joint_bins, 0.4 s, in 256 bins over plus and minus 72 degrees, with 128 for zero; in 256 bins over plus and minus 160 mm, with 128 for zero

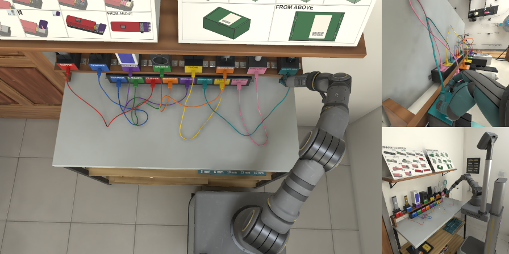R joints 31 53 0 70 -123 -64 7, 602 -151 130, 67 1 -74, -11 99 -9, 2, tips 16 29 90, 15 49 93, 6 38 53. Torso joints 577. Base. Camera 88 197 1145, 29 1 -96, 2 -100 0

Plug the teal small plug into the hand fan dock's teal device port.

136 130 135 134 146 128 132 0 128 128 128 128 128 128 128 128 128 128 128 128 128
